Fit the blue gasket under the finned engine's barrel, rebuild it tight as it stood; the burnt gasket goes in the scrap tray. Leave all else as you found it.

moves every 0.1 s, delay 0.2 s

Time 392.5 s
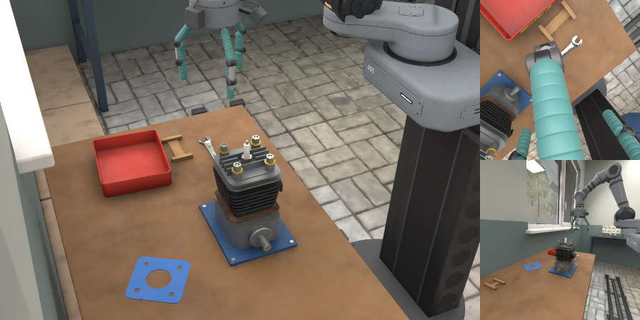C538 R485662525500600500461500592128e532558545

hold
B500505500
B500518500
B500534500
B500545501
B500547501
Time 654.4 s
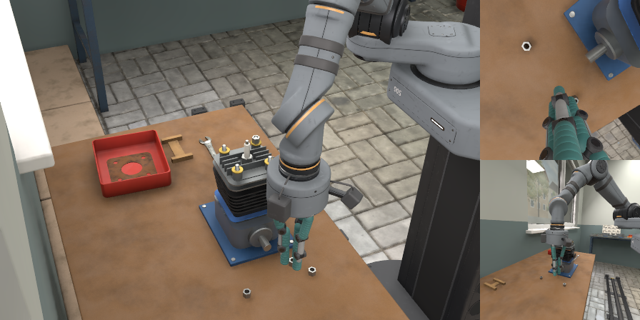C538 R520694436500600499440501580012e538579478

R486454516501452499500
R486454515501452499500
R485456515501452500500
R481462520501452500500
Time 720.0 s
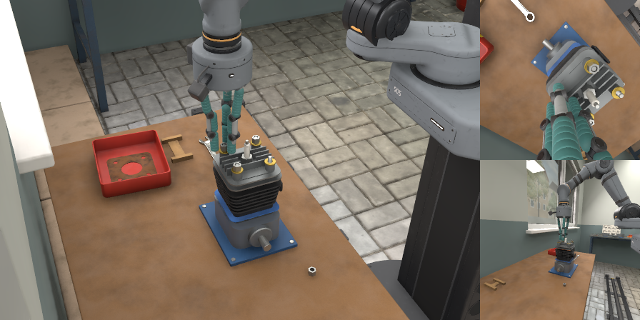C538 R490666476500600500586500550021e532565506

R500500500500447500500
R500500499500447500500
R500500500500447500500
R500500501500447499500
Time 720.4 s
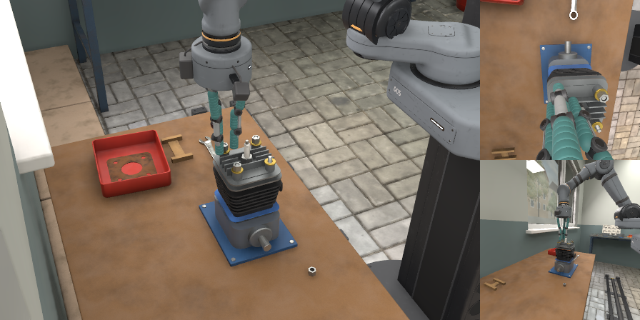C538 R490666476500600500524500597021e532566507

R500500500500448499500
R500500499499448500500e499504504
R500500500500447500500
R500499501500447500500
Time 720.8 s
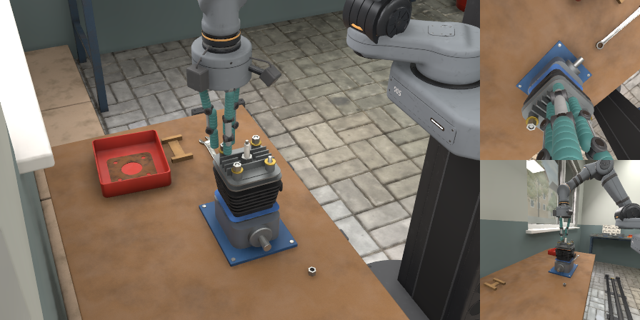C538 R489666475500600500447500585021e532566508

R500500500500447499500
R500501499500447499500
R500500500500447500500
R500500500500447500500
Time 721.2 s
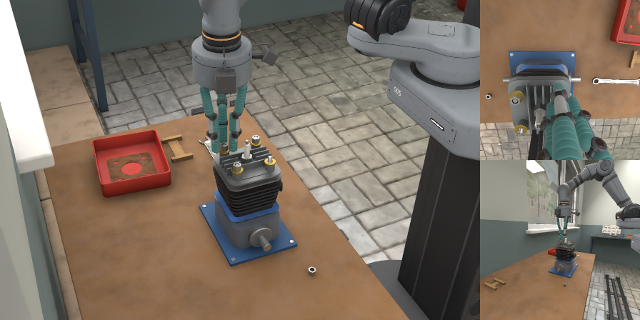C538 R489666476500600500402500520021e532567508

R500500500500448500500
R500500500500448499500
R500500500500447499500
R500500500500447500500
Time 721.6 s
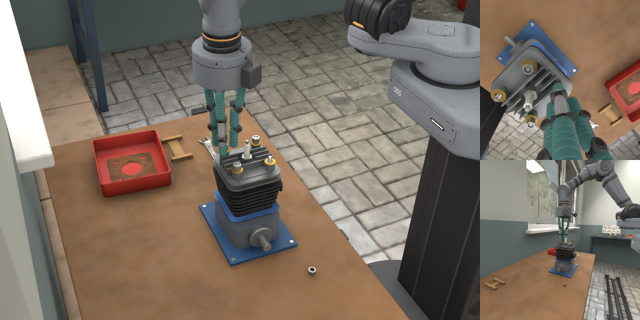C538 R490666476500600500424500435021e532567508

R500500500500451500500
R500500500500469500500
hold
hold
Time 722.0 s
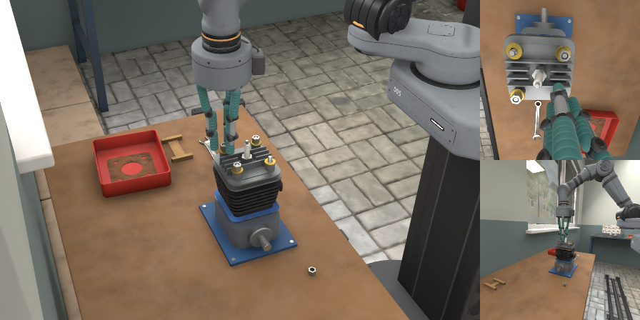C538 R489666476500600500477500403021e532567508

R500500500500500500479
hold
hold
hold
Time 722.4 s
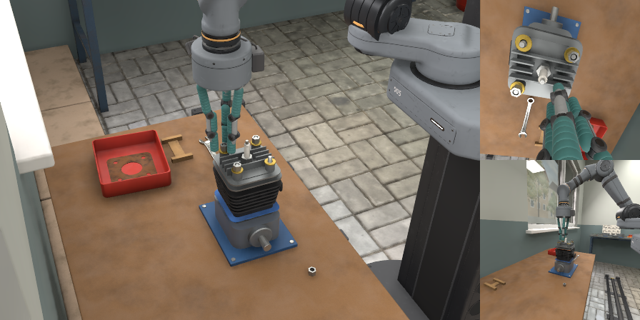C538 R489666476500600500482500402018e532567508

hold
hold
R500500501500504500500
R500500501500523500500
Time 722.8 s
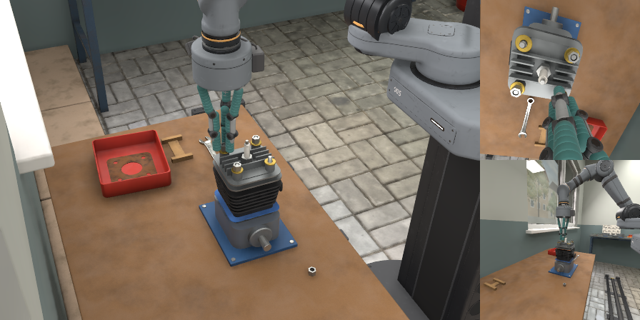C538 R489666475500600500482500402012e532567508

R500500501500542500500
R500500500500551500500e500501502
R500500500500553500500
R500500501500553500500
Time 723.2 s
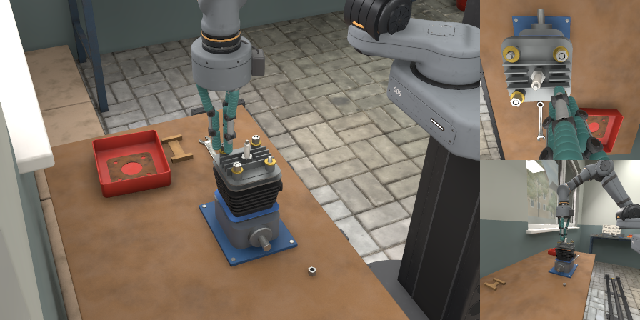C538 R489666475500600500442500419012e531567509

R500500501500553500500
R500500501500552500500
R500500500501552500500
R500500500501553500500
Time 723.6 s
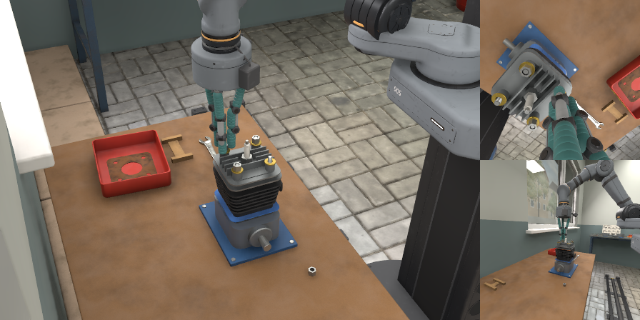C538 R489667475500600500401500486012e532567509

R500500501500553500500
R500500501500553500500
R500500501500553500500
R500500500500552500500e501500501
